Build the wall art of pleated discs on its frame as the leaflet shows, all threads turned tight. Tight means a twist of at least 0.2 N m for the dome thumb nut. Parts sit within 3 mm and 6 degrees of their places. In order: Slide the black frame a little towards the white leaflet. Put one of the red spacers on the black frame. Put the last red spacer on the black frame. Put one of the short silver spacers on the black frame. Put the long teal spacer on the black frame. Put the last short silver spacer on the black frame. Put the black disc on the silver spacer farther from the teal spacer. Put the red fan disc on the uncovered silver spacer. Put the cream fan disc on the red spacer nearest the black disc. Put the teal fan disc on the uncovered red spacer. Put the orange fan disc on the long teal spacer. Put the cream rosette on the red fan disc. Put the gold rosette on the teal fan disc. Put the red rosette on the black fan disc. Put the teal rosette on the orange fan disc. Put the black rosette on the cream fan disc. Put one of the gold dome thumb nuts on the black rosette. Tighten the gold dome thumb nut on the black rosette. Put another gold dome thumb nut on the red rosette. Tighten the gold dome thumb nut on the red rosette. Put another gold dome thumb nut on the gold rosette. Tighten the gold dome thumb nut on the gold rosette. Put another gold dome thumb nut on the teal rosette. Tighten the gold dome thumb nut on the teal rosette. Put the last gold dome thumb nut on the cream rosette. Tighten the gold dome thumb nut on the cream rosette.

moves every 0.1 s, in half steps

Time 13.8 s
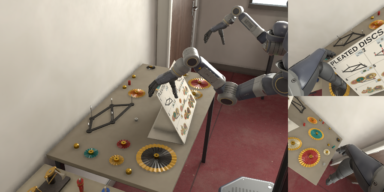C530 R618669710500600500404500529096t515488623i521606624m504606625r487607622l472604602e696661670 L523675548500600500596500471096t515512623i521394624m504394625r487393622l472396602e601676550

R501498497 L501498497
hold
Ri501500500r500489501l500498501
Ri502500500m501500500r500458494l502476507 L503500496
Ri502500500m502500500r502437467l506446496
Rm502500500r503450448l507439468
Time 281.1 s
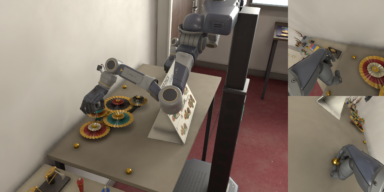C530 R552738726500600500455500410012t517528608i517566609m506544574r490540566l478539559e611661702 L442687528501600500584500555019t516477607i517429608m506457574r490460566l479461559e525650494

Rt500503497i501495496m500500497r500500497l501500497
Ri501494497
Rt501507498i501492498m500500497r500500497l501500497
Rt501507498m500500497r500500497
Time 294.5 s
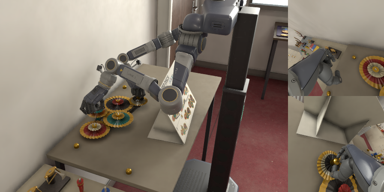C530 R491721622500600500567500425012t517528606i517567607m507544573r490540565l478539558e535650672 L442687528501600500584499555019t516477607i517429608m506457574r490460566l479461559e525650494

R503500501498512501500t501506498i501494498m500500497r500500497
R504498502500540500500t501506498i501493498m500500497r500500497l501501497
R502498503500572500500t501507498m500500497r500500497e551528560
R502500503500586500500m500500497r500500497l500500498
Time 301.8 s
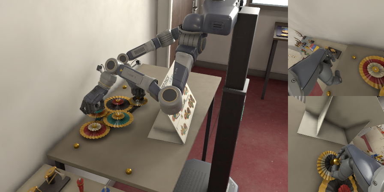C530 R491721622500600500569500427011t517528607i517565608m507543574r490540566l478539560e534649673 L442687528501600500584499555019t516477607i517429608m506457574r490460566l479461559e525650494

R504500502500506500500t500499499i500497499
R504498502501506502500t501504498i501494498m500500497r500500497l501500497
R503498501501512502500t500507498i501492497
R501500502500542500500m500500497r500500497e526512536
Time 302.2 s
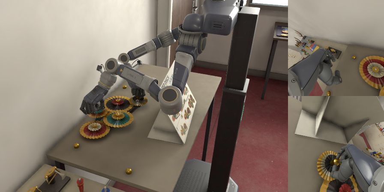C530 R491721621500600500563500423012t517527606i518564607m507543572r490540563l479539557e536650675 L442687527501600500584499555019t516477607i517429608m506457574r490460566l479461559e525650494

R501500504500574500500t501507498i502492497m500500497r500500497l501500497
R502500506500588500500m500500497
R502500506498592501500m500500497r500500497e575534559
R502502506500592500500m500500497r500500497l500500498
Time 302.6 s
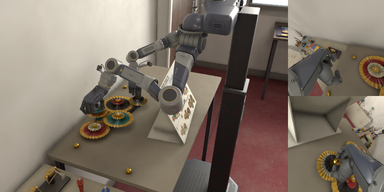C530 R491721622500600500507500400011t517528606i519565608m507543568r490540560l479539555e550656688 L442687528501600500584499555019t516477607i517429608m506457574r490460566l479461559e525650494

R503502505500590500500
R503502505500586500500m500500497r500501498l500501498
R503502505500582500500
R505502504500578500500
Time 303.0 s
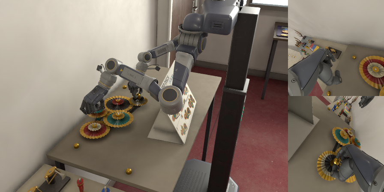C530 R491721622500600500444500417011t518528606i519565608m507543565r491540558l479540552e564663693 L442687528501600500584499555019t516477607i517429608m506457574r490460566l479461559e525650494

R505500504500570500500m500501498r499501499l500501499
R505500504500544500500
R502500503501516502500
Rm500501500r500501499l500501499
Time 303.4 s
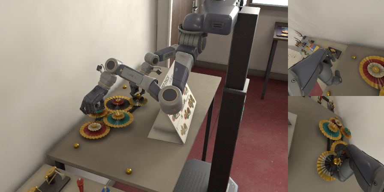C530 R491721622500600499420499440011t518528606i519565608m507544563r490541557l479541552e571669690 L442687527501600500584499555019t516477607i517429608m506457574r490460566l479461559e525650494

hold
Rt500505498i500493497
R502500503500498500500t500502499i500497499
R504500502500490500500t500499500i500501500m500499500r500499501l500499501
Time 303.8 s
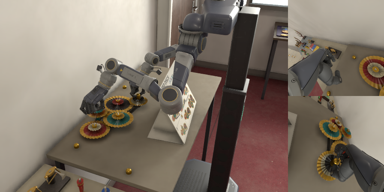C530 R491721622499600500420499440012t518528606i518565608m507545563r490542556l478542551e571669690 L442687528501600500584499555019t516477607i517429608m506457574r490460566l479461559e525650494

R504502502502464499500t500497500i501502500
R503502501502436499500t499496500i500503500
R500500500500424500500t499495500i500504500
R501498497500420500500t500497500
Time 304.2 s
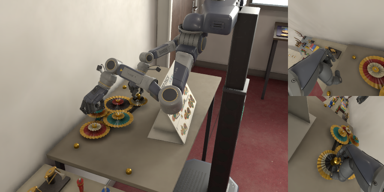C530 R491722623500600501450501413018t517524606i518569608m507544563r490541557l478541552e561660694 L442687528501600500584500555019t516477607i517429608m506457574r490460566l479461559e525650494

R502496496500416500500t500499500
R504496495498410501500i499501499m500499505r500500502l501499503
R503498498497406499500i499500499m500499507r500499506
R503498498500404500500m500499507e418464437
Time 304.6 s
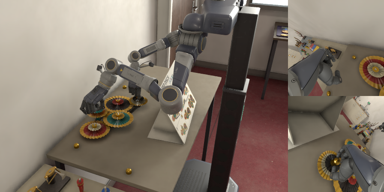C530 R491722622500600500515500401019t517523606i518571608m507543567r490540560l478540554e547655687 L442687528501600500584500555019t516477607i517429608m506457574r490460566l479461559e525650494

R503498498500404500500m500500506r500500503l501498503
R504498499500410500500r500500502l501498503
R504498499498444501500m499501503r500500502
Rr500500502
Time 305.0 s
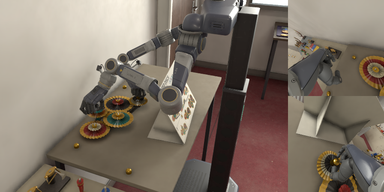C530 R491721621500600500567500426019t517523606i517571607m507543573r490540563l479538557e534648673 L442687527501600500584499555019t516477607i517429608m506457574r490460566l479461559e525650494

Rm500500501r500500502l500500501
hold
Rl500501501
hold
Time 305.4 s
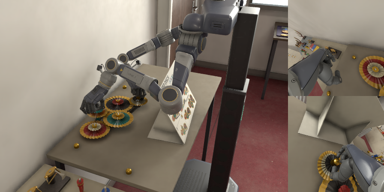C530 R491721622500600499569500428019t517523606i517571607m506543574r490540566l479538558e534648673 L442687528501600500584500555019t516477607i517429608m506457574r490460566l479461559e525650494

Rt500508500i500492500l500501501
R502498499500502500500t500506500i500499500
R502498499500504500500t500503499i500497499m500500499r500500499l500501500
R503498501500506500500t500496500i501495500m499500500r500501500
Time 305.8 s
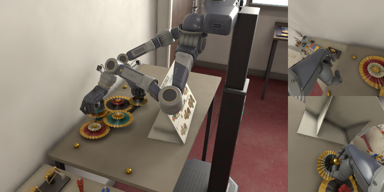C530 R491721621500600500568500427013t517527607i517568607m506543574r490540566l479539559e534648673 L442687528501600500584499555019t516477607i517429608m506457574r490460566l479461559e525650494

R503498501500506500500i501496501l500500501
R503498501501506502500t500498500i500501500m500500501r500500501
R501500502501526502500t500503499i500499498m500500499r499500500l500499500e514504524
R501500504500560500500t500507498i500496497m501500497r500500497l500500497
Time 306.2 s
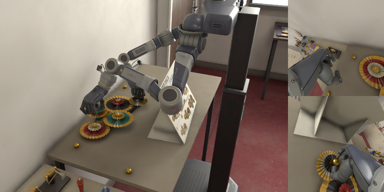C530 R491721621499600500560501420015t517525606i518566607m506543574r490540566l479539560e536649676 L442687527501600500584499555019t516477607i517429608m506457574r490460566l479461559e525650494

R502500506500584500500t501509497i501493497r500500497l501500497
R503498505498592501500t501507498m500500497r500500497e571532568
R503498505498592501500i501493498m500500497r500500497l501501497
R503498505500592500500m500500497
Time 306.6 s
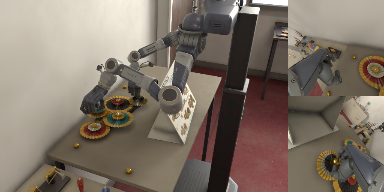C530 R491722622500600500506500400011t517528606i518565607m506543570r490540563l479539557e551656690 L442687528501600500584499555019t516477607i517429608m506457574r490460566l479461559e525650494

R504500502500590500500i501492497m500500497r500500497e560520537
R504500502498582501500m500500497r500500497l500500498
R504500502498576501500
R506500501500576500500m500500497r500501497l500500498
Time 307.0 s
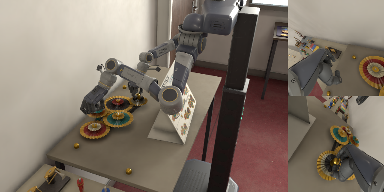C530 R491721623500600500439500421011t517528606i518565607m506543566r490540559l479540553e563661695 L442687528501600500584499555019t516477607i517429608m506457574r490460566l479461559e525650494

R503498501500558500500
R503498501500528500500
Rm500501498r499501499l500501499
hold
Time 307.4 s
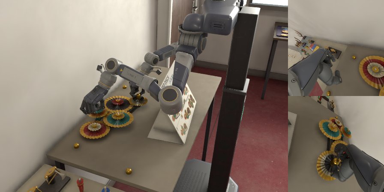C530 R491721623500600500420500440011t517528606i518565607m506544563r490542557l479541552e568666693 L442687528501600500584499555019t516477607i517429608m506457574r490460566l479461559e525650494

hold
R503498501500498500500t500503499i500496499
R502500499500490500500t499500500i500499500m500499501r501500500l500499500
R503500498500464500500t500498500i500501500
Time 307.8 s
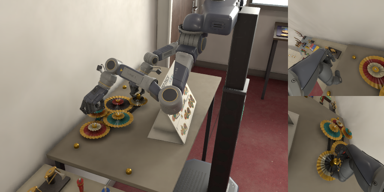C530 R491721622500600500424500435012t517528607i517565608m506544563r490542557l478541551e567665693 L442687528501600500584500555019t516477607i517429608m506457574r490460566l479461559e525650494

R503500498500438500500t500497500i500503500
R500500500501426502500t500496500i500504499
R500498500500424500500
R502498499500418500500i499503500m500500503r499499502l501500502
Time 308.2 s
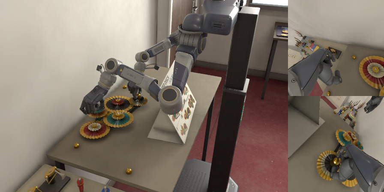C530 R491722622500600501470501405018t517524607i517569607m506543564r491542557l478540552e556656695 L442687528501600500584499555019t516477607i517429608m506457574r490460566l479461559e525650494

R503498498500410500500m500500506r500497503l501500503
R505498497498406501500m500500506r500499506l500499503
R503496498498402501500m500500506r500500504l500499505
R503498498500402500500m500500505r500500503e421462420
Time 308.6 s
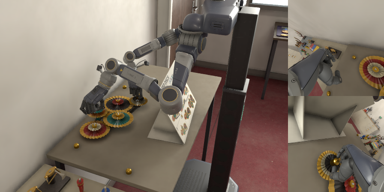C530 R491721622500600500541500409019t517523607i517571607m506543571r490540562l478539557e542652684 L442687528501600500584500555019t516477607i517429608m506457574r490460566l479461559e525650494

R503498498500408500500r500500502l501500504
R504498499500444500500r500500502
R506498501500480500500r500500502
Rr500500502
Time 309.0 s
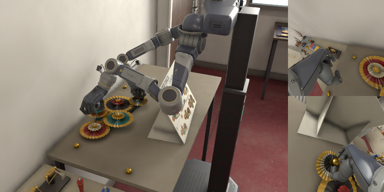C530 R491721621500600500570500429019t517523607i517571607m506543574r491540565l479539559e533647672 L442687527501600500584499555019t516477607i517429608m506457574r490460566l479461559e525650494

hold
hold
hold
R500500500500504500500t501509500i501492501
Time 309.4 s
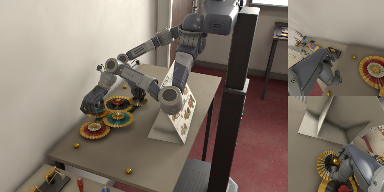C530 R491721621500600500570500428019t517523607i517571607m506543574r491540566l479539559e533647672 L442687528501600500584499555019t516477607i517429608m506457574r490460566l479461559e525650494

R501500502500506500500t500506500i500499500
R504500502500506500500t500503499i500497499m500500499r500500499l500500499
R504500502500504500500t500497499i500498499m500500501r499500500l499500500
R503500501500504500500t500500499i501494499m500500499r499501499l500500499
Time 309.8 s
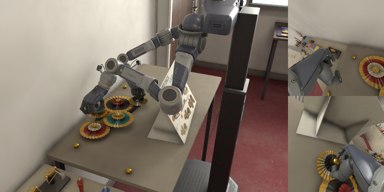C530 R491722621500600500567500425013t517527606i517566607m506543574r490540565l478539559e533647673 L442687528501600500584499555019t516477607i517429608m506457574r490460566l479461559e525650494

R503498501501512502500t500504498i501492498m500500497r500500497l500500497
R502498503501544502500t500506498i501492497l501501497
R501500504500578500500t501507498i501492497m500500497r500500497e553524570
R501500504498594501500t501507498m500500497r500500497l501501498
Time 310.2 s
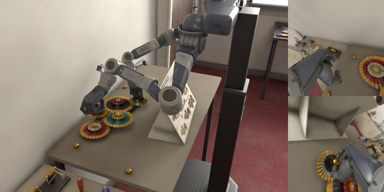C530 R491722621500600501531501405011t517528606i518564607m506543570r490540562l479540556e540650682 L442687527501600500584499555019t516477607i517429608m506457574r490460566l479461559e525650494

R502500506498596501500m500500497l500500498e573528567
R502500506498594501500m500500497r500500497l500500498
R502500503500592500500m500500497r500501497l500500498
R502500503500584500500
